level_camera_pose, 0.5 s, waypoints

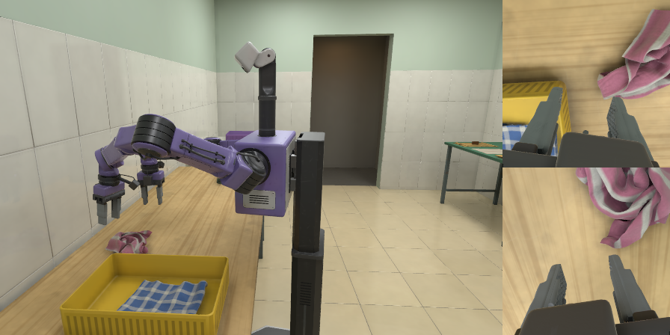R -400 441 1231, 0 100 0, -100 0 1, 48. L -484 423 1020, -12 99 1, 32 3 95, 51. Base. Camera 616, 0 24 97, 100 1 0
R400610558500600500400500501048 L379606505488599501532503595051 B500500500

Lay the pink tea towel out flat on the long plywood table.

R400614564500600500401500516048 L371606513483599501581513558051
